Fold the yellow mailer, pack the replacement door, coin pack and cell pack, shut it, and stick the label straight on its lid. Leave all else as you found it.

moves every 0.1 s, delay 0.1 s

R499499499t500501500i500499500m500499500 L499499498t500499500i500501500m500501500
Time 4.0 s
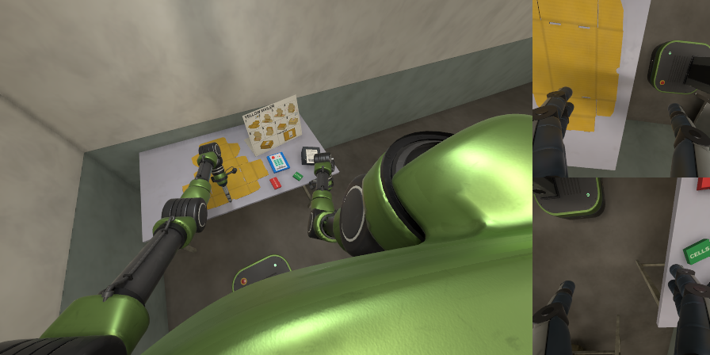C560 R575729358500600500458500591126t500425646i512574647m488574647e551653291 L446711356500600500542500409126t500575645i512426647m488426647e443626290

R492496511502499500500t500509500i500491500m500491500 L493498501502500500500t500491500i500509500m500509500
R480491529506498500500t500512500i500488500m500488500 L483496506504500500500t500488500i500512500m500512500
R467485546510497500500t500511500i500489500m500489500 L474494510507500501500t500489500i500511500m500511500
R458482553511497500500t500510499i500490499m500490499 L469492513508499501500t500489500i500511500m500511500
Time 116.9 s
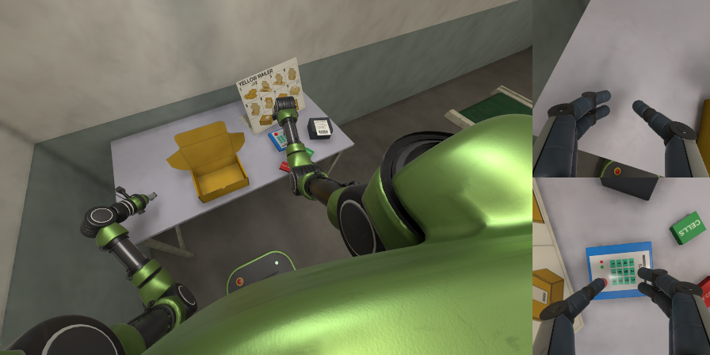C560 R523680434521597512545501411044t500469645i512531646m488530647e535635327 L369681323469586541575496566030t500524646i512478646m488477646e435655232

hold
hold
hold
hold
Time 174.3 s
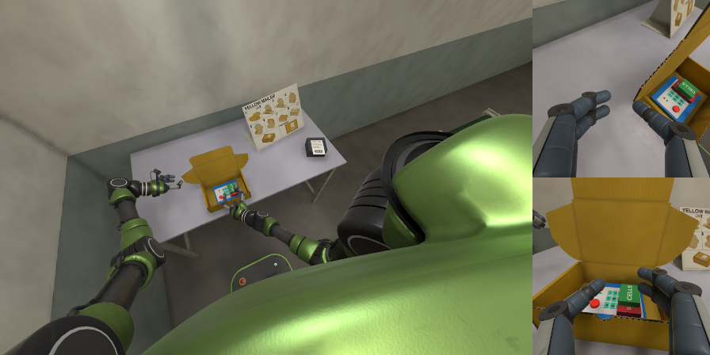C560 R454713349453512587586487549044t500469645i512530647m488530647e552656264 L387696358525569568594500465030t500524646i512477646m488477646e412639262

hold
hold
R502507501500501500500 L510499505500504500500
R504514502 L519499511500508500500
R505521502 L527499517500511500500
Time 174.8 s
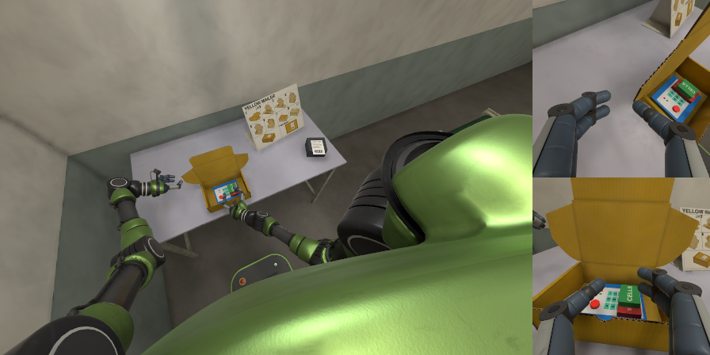C560 R454713350453512587587487548044t500469645i512530647m488530647e551656265 L388696359526569567593500463030t500524646i512477646m488477646e412638264

R504524502500501500500 L529499518500511500500
R503525501 L531499517500508500500
R501523500 L531498514
R501517499 L523498509
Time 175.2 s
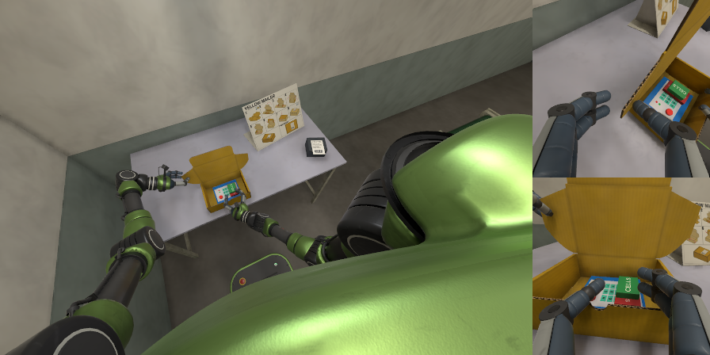C560 R454720350454512588587487548044t500469645i512530647m488530647e547656268 L397697364534569564588500453030t500524646i512477646m488477646e413636269

L513499504
R505514498t500496501
Rt500495501
Rt500494502
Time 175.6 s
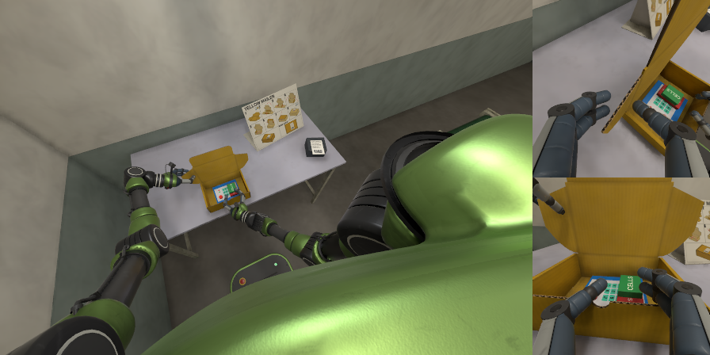C560 R453721352453511588587489548042t500472645i512530647m488532647e544656271 L401696367534569564588500453030t500524646i512477646m488477646e413636271

hold
Rt500493501m500497499
Rt500492501
Rm500496499 L499500502
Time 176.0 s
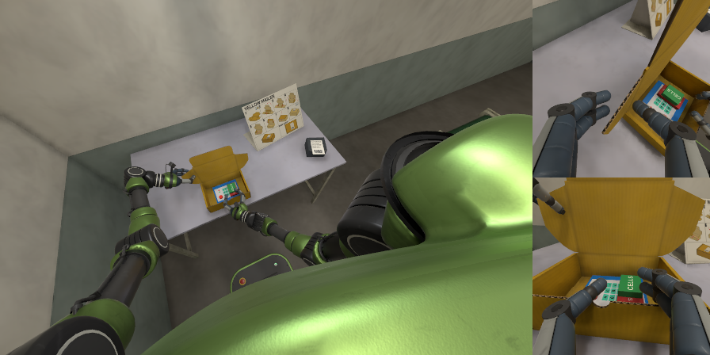C560 R453721352453512587587489548043t500471645i512530647m488532646e545656270 L401696367534569564588500453030t500524646i512477646m488477646e413636271

Rt500492501
Rt500491501
hold
Rt500491501
Rt500491501
Rt500490501m500497501
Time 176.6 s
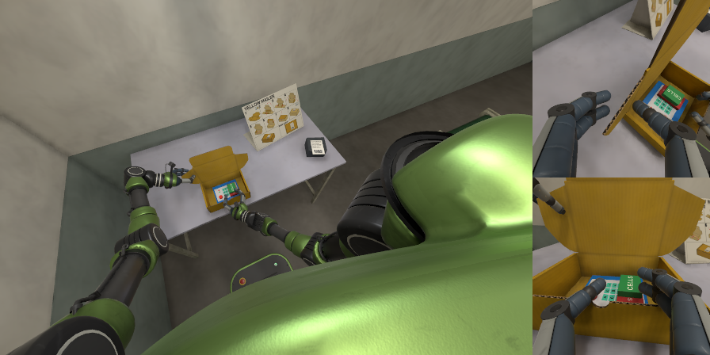C560 R453721352453512587587489548043t500470646i512530647m488531646e545656270 L401696367534569564588500453030t500524646i512477646m488477646e413635272

L500501501500498500500t500498500i500501500m500501500
Rt500490500 L501500502500494500500t500492498i500505499m500505499
Rm500496500 L502501502501491500500t500495500i500504500m500505500
L502500503501488499500t500494498i500504499m500504499
R504514497 L503501502502484499500t500489496i500509497m500509497
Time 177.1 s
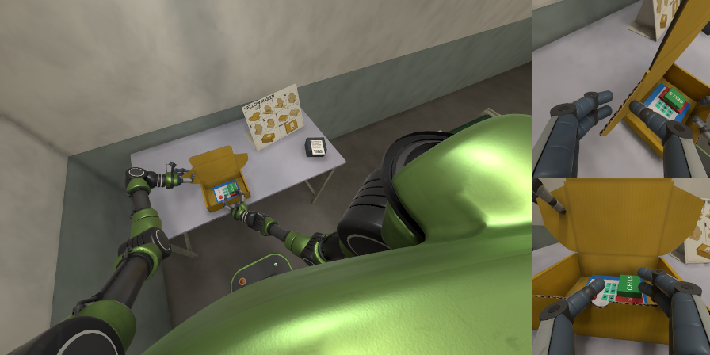C560 R453721352453512587587489548044t500469645i512530647m488531647e545656270 L401696368530569566591501458021t500519645i512481646m488481646e414637270

R504515497t500490501m500497499 L505501500503477499500t500481491i500515494m500515494
L507501497504471499500t500489495i500509497m500509497
L509501494505465499500t500492498i500506499m500508498
L510500494505462499500i500503500m500510497
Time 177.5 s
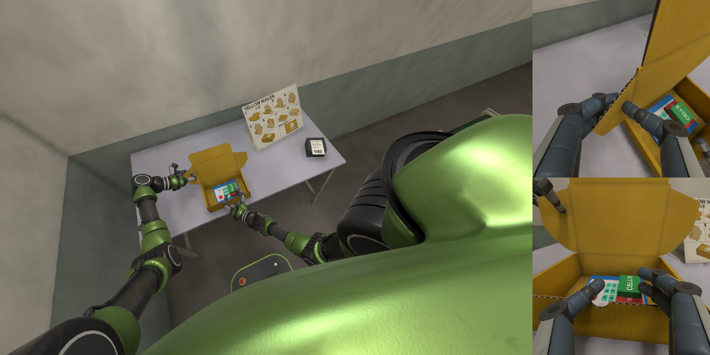C560 R453721352453512588587489548044t500469645i512530647m488530647e545656270 L402696368513567573598501482004t500509640i512492642m488485644e422645260

L511501495503460500500m500512496
L511501497502460500500t500496499m500510497
L511502498501459500500t500499500i500501500m500507498
L511502500500459499500m500503499
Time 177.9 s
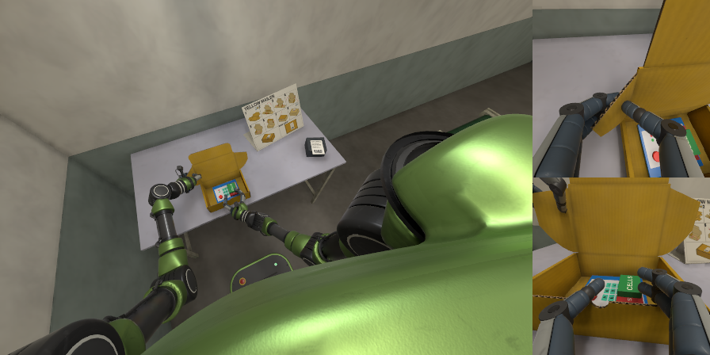C560 R453721352453512588587489548045t500468645i512530647m488530646e544656271 L405696366480565573597501525003t500509642i512493643m488486645e434653245

L511502501499459498500t500499500i500499500m500500499
L511502503497460497500t500500499m500500499
R504516497 L510502504497460496500
Rm500498500 L511501505498470497500t500501500i500499500m500501500
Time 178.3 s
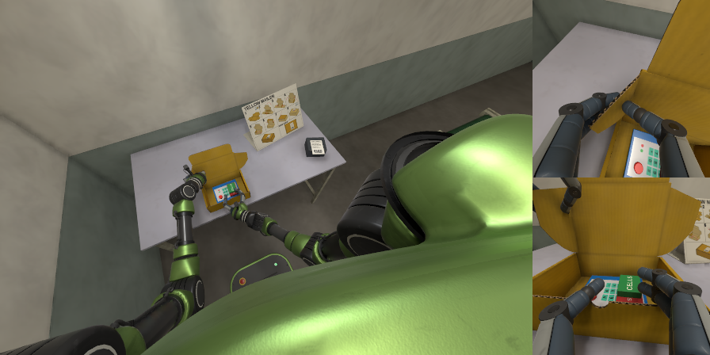C560 R453721352453512588587489548045t500468645i512530647m488530646e544656271 L408696366452568556576501565006t500510642i512492643m488482646e441655240

Rt500491501 L515503502500488499500t500502500i500497500m500500499
L519506499501506500500t500505501i500495500m500498499
L521509496502517501500i500496500
L522511496503524502500t500508502i500492501m500496500
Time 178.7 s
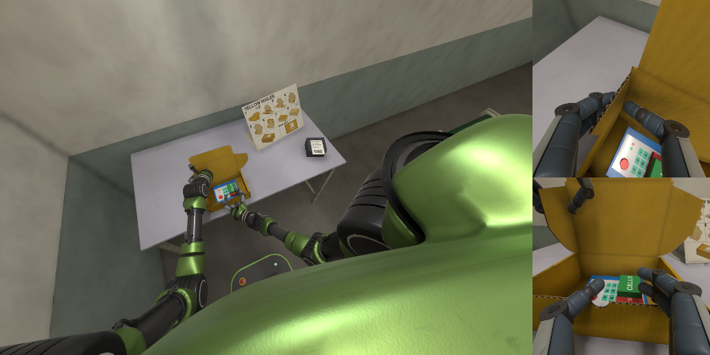C560 R453721352453512588587489548045t500468645i512530647m488530647e544656271 L414697365447568550569500573015t500514642i512484644m488478645e443655240

L524512498504529503500t500509502i500491501m500495500
L525513503506535504500t500510503i500491502m500494501
L525511510507540504500i500495501m500495501
L520510520507541503500t500505502m500498501
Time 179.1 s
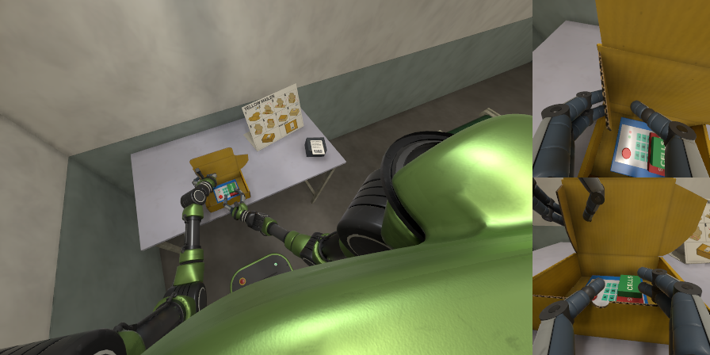C560 R453721352453512587587489548045t500469646i512530647m488531647e544656271 L422701366465563569589501545037t500524645i512467647m488472646e443655236

L513509531506540501500i500505500m500501501
L506506533504532500500t500502500i500507499m500503500
L502503524502520499500i500509499
L501501499503506499500i500508499
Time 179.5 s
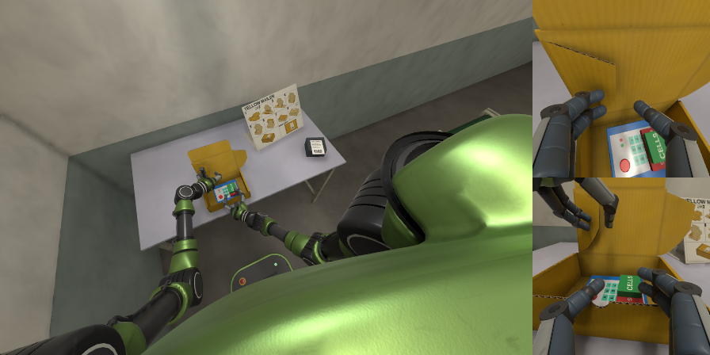C560 R453721352453512587587489548045t500468646i512530647m488531647e544656271 L426703374492559581600501509037t500526646i512472646m488474647e438653247

L503501466506494500500
L508501439511487501500i500504500
L517503424517486502500
L518503433517489503500i500500501
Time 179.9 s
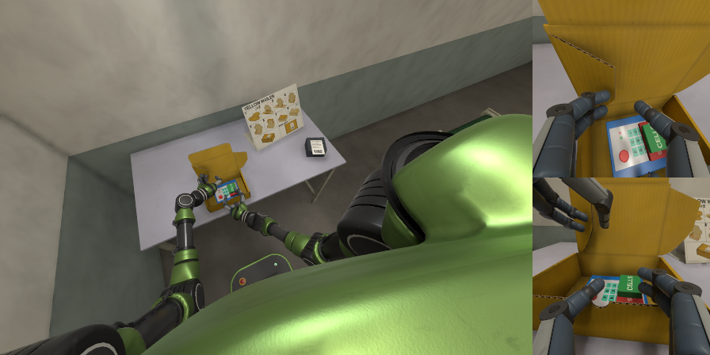C560 R453721352453512587587489548045t500468646i512530647m488531647e544656270 L428703363486553584599500516034t500527645i512477646m488474646e441655237

L512504456
L504502481506497502500i500498500
Li500498500
L498502501
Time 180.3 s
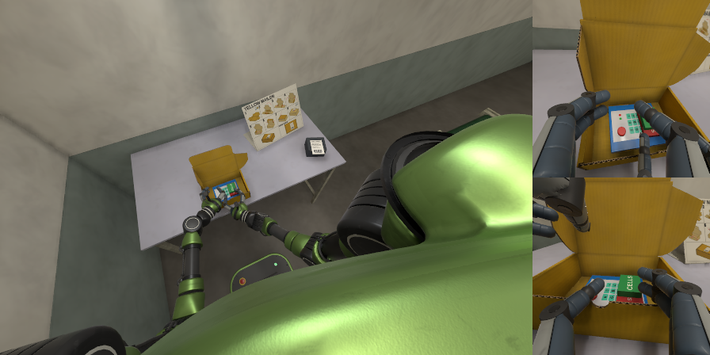C560 R453721352453512588587489548045t500468646i512530647m488531647e544656271 L432703350478541589597501523035t500527645i512476647m488474646e447656217

hold
hold
hold
hold
L498502502
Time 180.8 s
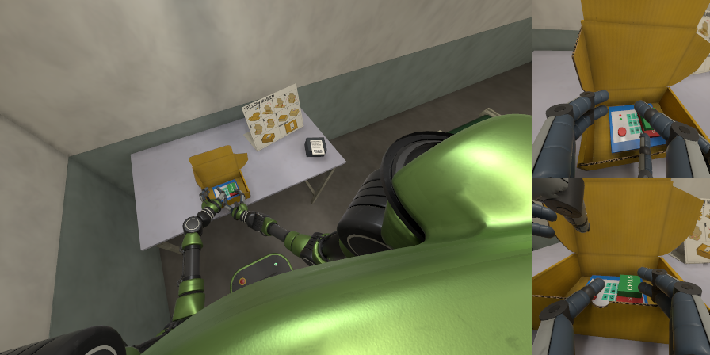C560 R453721352453512587587489548045t500468646i512530647m488531647e544656271 L432703349478540589597501523035t500527645i512475647m488474646e447656216

L498503502
hold
hold
Rt500492500
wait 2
R510494500 L499502499503499502500t500501500i500498500m500499500
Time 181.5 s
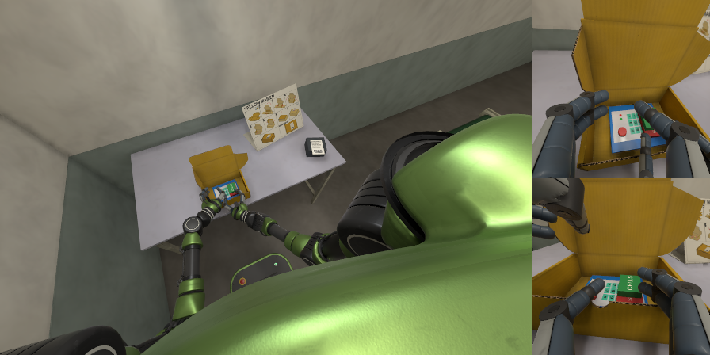C560 R453721352453512588587489548045t500469645i512530647m488531647e544656271 L432703349478540589597501523035t500527645i512475647m488474646e447656216

R518473504 L500503496505499504500t500502500m500498500
R535459512 L501504494507498506500i500498500
R548451520t500501500i500499500 L502502491508498507500t500502500i500498500m500498500
R560456526500498499500t500504500m500501500 L504502490509498507500
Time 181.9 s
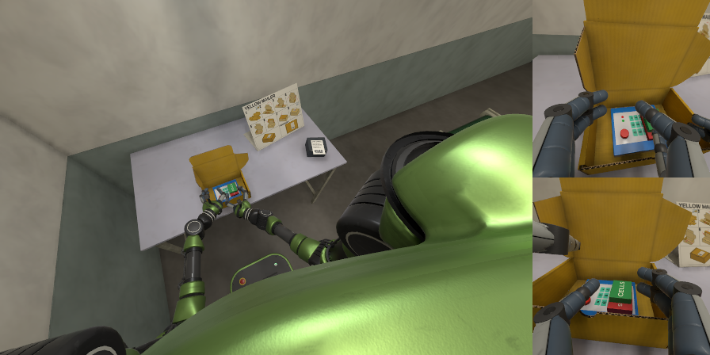C560 R462711354454513588587487548051t500461646i512530647m488528647e554655260 L433704347475534591597504525039t500529645i512473647m488472647e449656212

R562462531496495497500t500509500i500497500m500499500 L504502490509498507500t500502500i500498500m500498500
R556470540487489493500t500504499i500496499m500496499 L504504491509497507500i500498500
R549479549479483488500t500502500i500497500m500498500 L503505492509497507500t500502500i500498500m500498500
R546485556472479483500t500505500i500496500m500497500 L506508494509498507500i500498500
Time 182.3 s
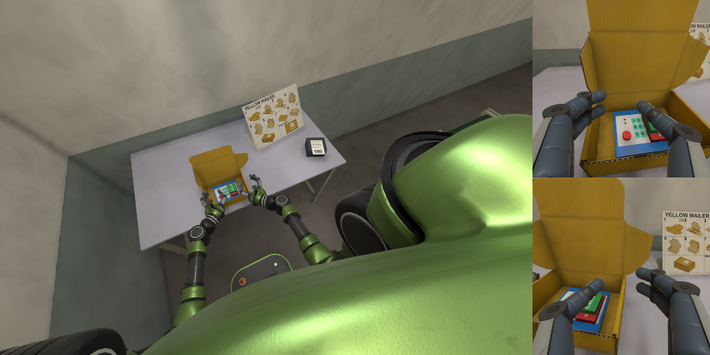C560 R479700366445524580580489559042t500467645i512527646m488526646e551655256 L434705345470522593595509528043t500530645i512471647m488471647e448655211

R544488560469477480500i500496500m500497500 L510511496508498507500
R535490563470475480500t500505500m500497500 L514514499506498506500
R520490566473472481500t500505500i500498500 L518516502
R495491567480472484500t500505499i500497500m500497500 L520517505502499503500
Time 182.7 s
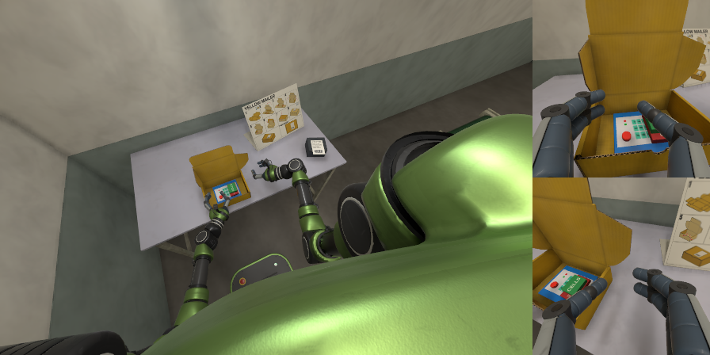C560 R490698385435558550559496580034t500473646i512524646m488524646e545655285 L438708344467513594594513531044t500531645i512470647m488470647e447655212

R474492563487473488500t500502500i500499500m500499500 L520517507
R470493544494480492500t500505498i500496499m500497499 L515512505
R479494523t500501500i500501500m500501500
R491496506 L504502499
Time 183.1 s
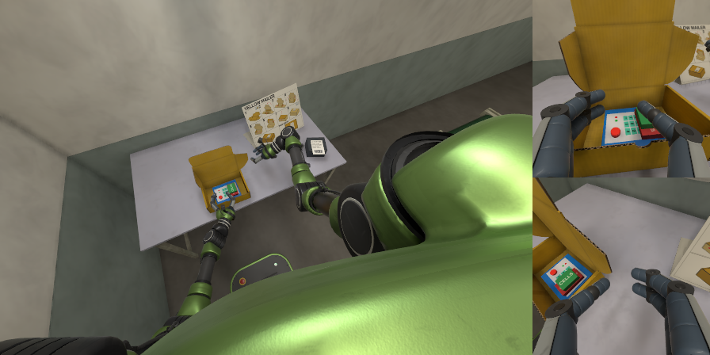C560 R483697399433569527538501592028t500477645i512521646m488522646e540644313 L443713345466512593594515532045t500531645i512470647m488470647e446656214

hold
R499498498500500500500t500499501
hold
hold
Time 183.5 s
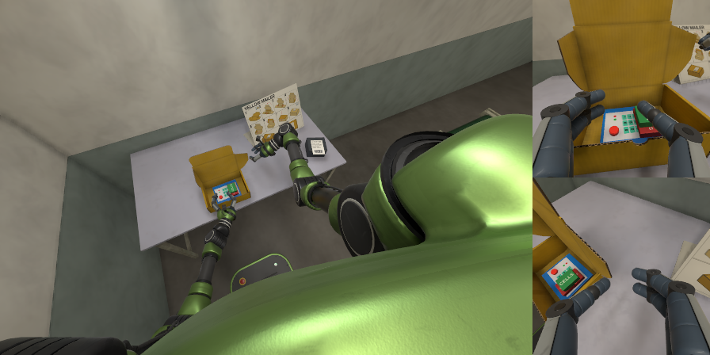C560 R482696401433569526537500593030t500476646i512523646m488523646e539641319 L443713346466512593594514532045t500531645i512470647m488470647e446656216

hold
hold
R499500498 L500498497
L501498497
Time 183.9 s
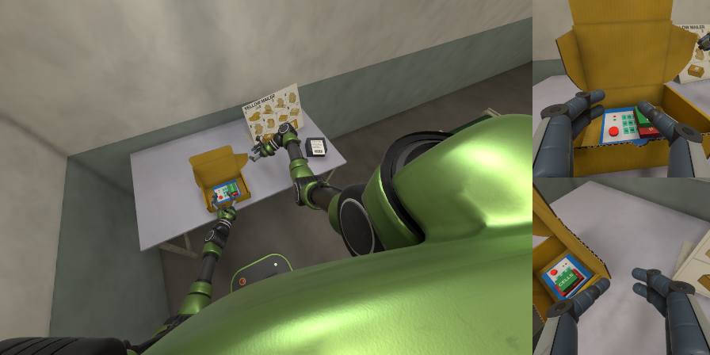C560 R482697401433570526537501593030t500476646i512523646m488523646e539641318 L443713345466512593594514532045t500531645i512470647m488470647e446656215

hold
hold
hold
R490499497500496500500 L499507499
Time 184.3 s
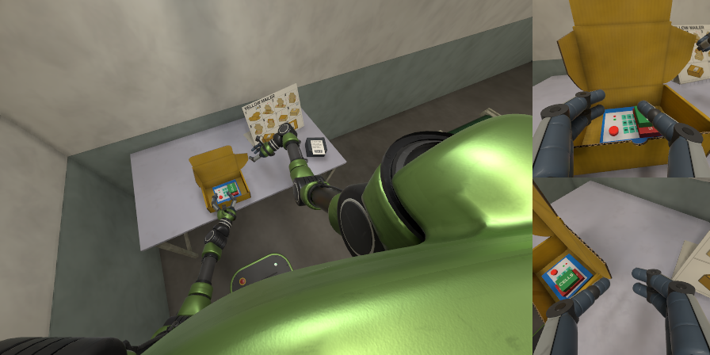C560 R482697401433570526537501593030t500476646i512523646m488523646e539641319 L443713345466512593594514532045t500531645i512470647m488470647e446656215

R481499495500493500500 L499515498
R473499493500490500500 L498521498
R470499492500491500500 L498524498
R469499490500493500500 L499524499
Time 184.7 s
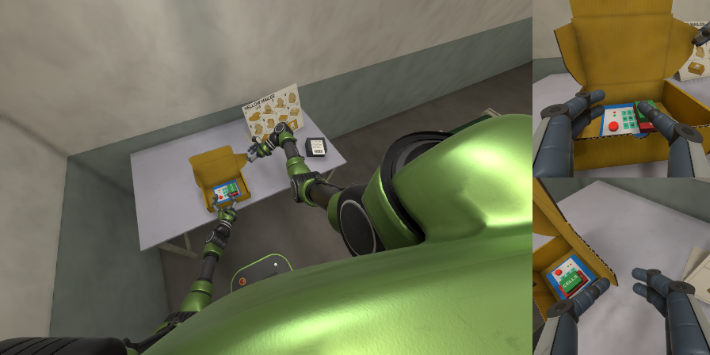C560 R475697399431570520529501596030t500476646i512523646m488523646e535638322 L443718345467512593594514532045t500531645i512470647m488470647e446656219

R472499489 L500523499
R480499491 L500517498
hold
L498515495498500501500t500504501
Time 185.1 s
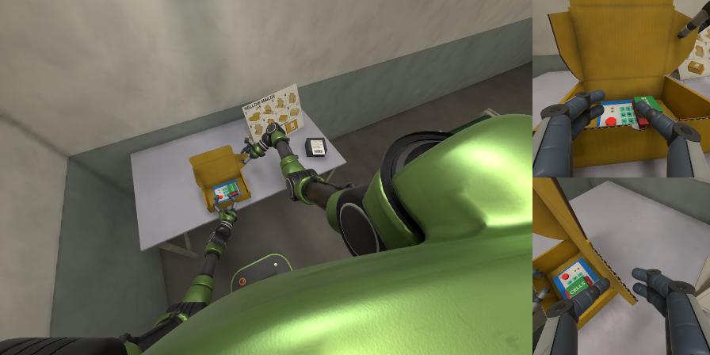C560 R468697397430569518525501597030t500476646i512523646m488523646e532638323 L443721347467510594594512531042t500528645i512470647m488469647e446656224

Lt500505501
R499501501 L498514495t500506501
Lt500507501m500502500
Lt500508501
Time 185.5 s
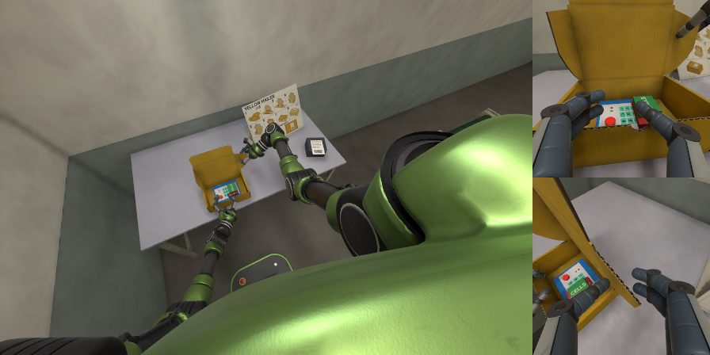C560 R467697397430569518525501597030t500476646i512523646m488523646e532638323 L443721347468511594594511531042t500528645i512470647m488468647e446656225

R499500500500502500500t500503499i500499500m500499500 Lt500509501m500503500
R498500499500506501500t500508498i500495499m500495499
R496500498500510501500t500505500i500496500m500496500 Lt500509501
R495500498500512501500i500496500 L499515494t500509501m500503500
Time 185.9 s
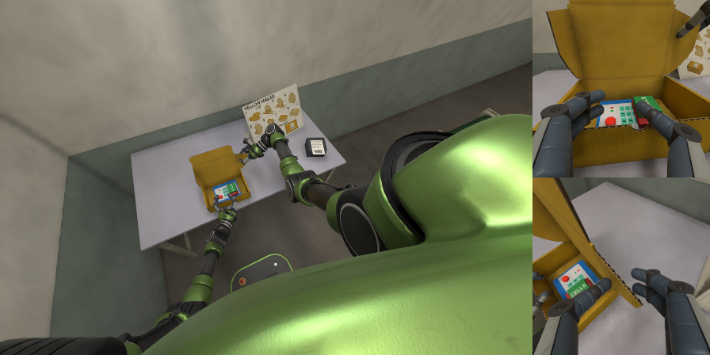C560 R467697397431569520529501596024t500480645i512521646m488521646e532639322 L443721348468512594594511531043t500529645i512470647m488469647e446656225

R495500496501516501500t500501501i500497501m500497501 Lt500510501
R496500494502522502500t500502500i500499500m500499500
R496501491502529503500t500505498i500497499m500497499 L499515495t500510501
R497500489503535504500
